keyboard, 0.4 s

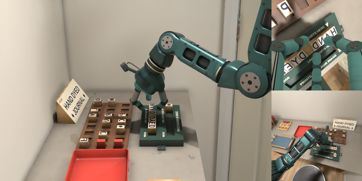R 27 525 1189, -3 89 46, 88 -19 43, 34, tips 0 -26 153, 22 12 152, -22 13 152. Camera 601, -1 37 93, 100 3 0

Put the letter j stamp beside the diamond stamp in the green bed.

> a70 s61 k3 e1 l1 x1
